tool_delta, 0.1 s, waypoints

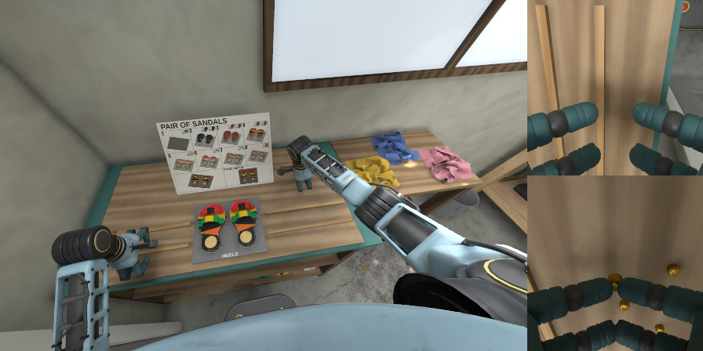R 163 663 455, 20 98 3, -14 -1 99, 2, tips 19 -9 108, 19 9 109, -19 6 108, -19 -6 108. L -362 601 153, -3 98 17, 18 17 -97, 22, tips 19 19 109, 19 -19 108, -19 -19 109, -19 19 109. Base. Head -10 53. Camera 1564, 0 80 60, 100 0 0

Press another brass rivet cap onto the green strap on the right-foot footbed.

R543473473500499499498t500505497i500492494m500493495r500507495 L500500500500500500501t500500500i500500500m500501500r500500500 B500500500 E505500
